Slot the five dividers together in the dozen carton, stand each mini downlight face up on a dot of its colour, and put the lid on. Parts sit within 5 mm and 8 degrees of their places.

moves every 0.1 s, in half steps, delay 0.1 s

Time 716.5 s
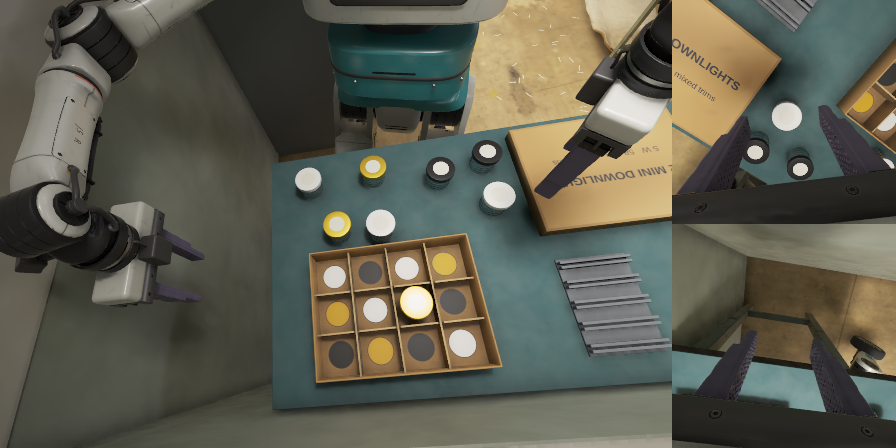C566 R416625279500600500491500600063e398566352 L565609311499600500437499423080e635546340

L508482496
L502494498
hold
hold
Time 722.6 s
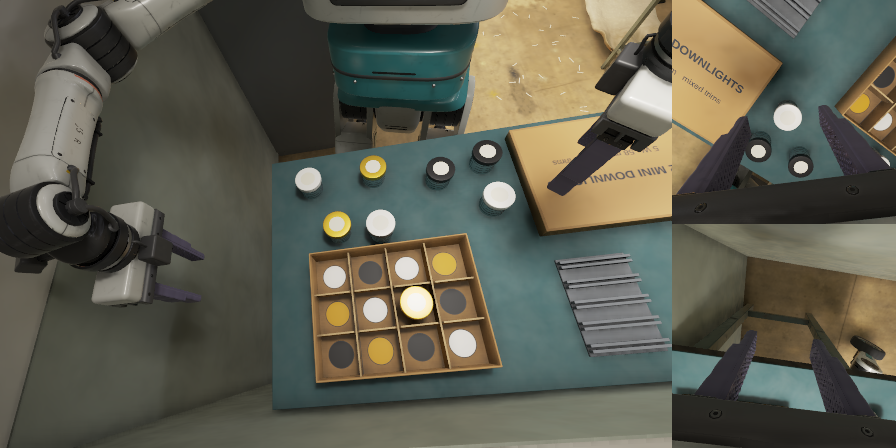C566 R416625279500600500491500600063e398566352 L566606310500600500436500423080e635547340

L486534512
L478554518
L470570525
L466584527
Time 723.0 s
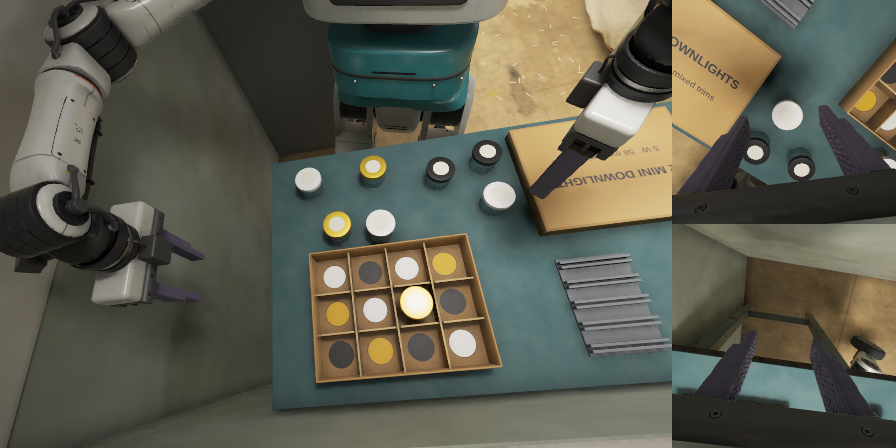C566 R416625279500600500491500600063e398566352 L563615313500600500436500423080e634547339

L464592529
L470586525e473508464
L478574518e473508468
L488556510e484512478
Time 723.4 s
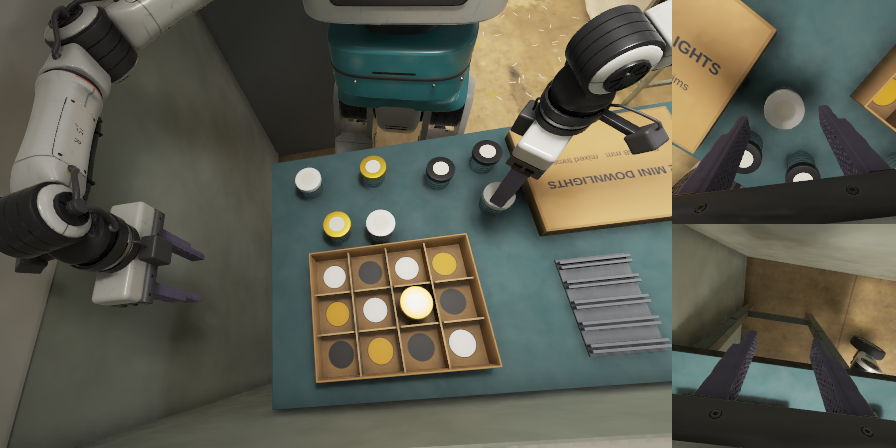C566 R416625279500600500491500600063e398566352 L556634319501600500436500423080e629548331

L496538504
L500520502
hold
hold
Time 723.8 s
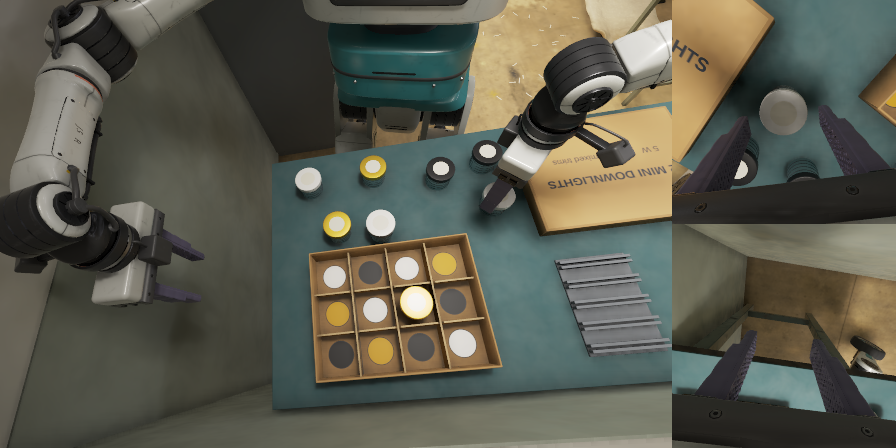C566 R416625279500600500491500600063e398566351 L555641320500600500436500423080e626551327

hold
hold
L504484494
L510466490
L518446486
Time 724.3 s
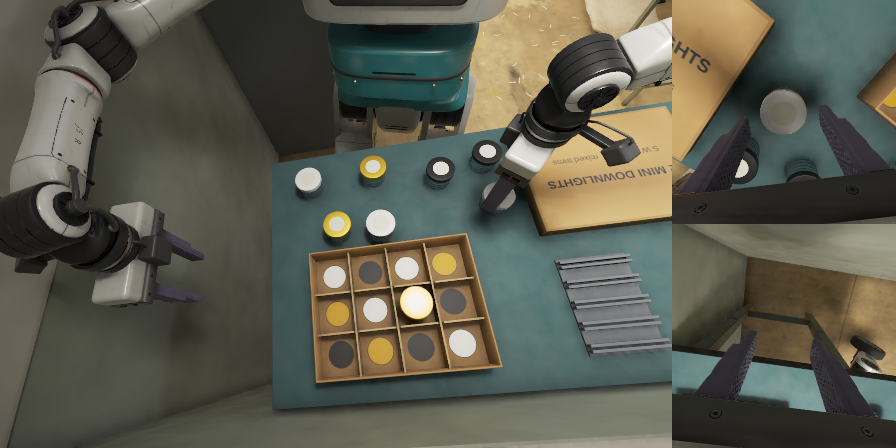C566 R416625279500600500491500600063e398566352 L555638319500600500436500423080e627550328

L524430482
L528414476
L532406473e521484536
L530412475e512482528
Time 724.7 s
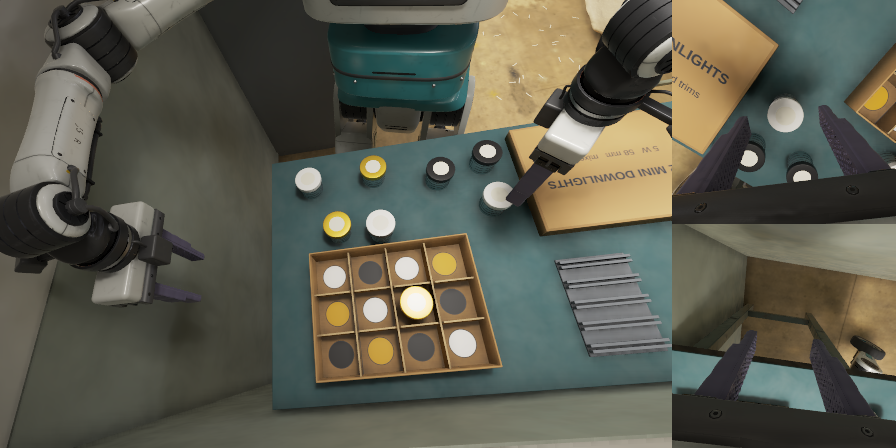C566 R416625279500600500491500600063e398566352 L561622315499600500436499423080e632549335

L526426480e506486518
L518446484
L512464488
L506482494
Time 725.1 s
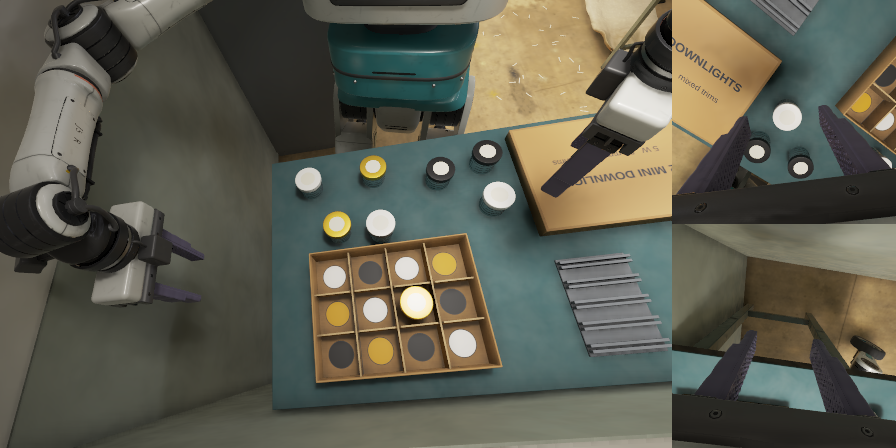C566 R416625279500600500491500600063e398566352 L566607311499600500436500423080e635546340

hold
hold
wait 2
L494514506
L486532512
